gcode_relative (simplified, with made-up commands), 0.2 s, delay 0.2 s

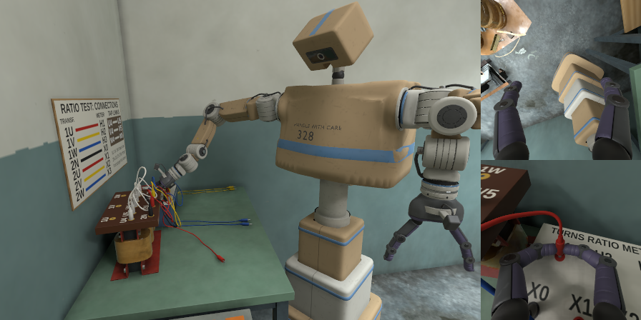R 424 -639 125, 76 -34 -55, -40 -92 2, 7, tips 0 -13 130, 0 10 131. L 251 330 182, 0 0 -100, 47 -88 0, 126, tips 0 75 146, 0 -74 147. Base. Camera 880 400 531, -69 -69 -23, -70 71 -3

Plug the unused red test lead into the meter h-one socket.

T1 G91 G1 X-0.1 Y-0.3 Z-0.7 A0.0 B0.0 C0.0 S0.0
T1 M100 (thumb) 0.0 -0.2 0.6
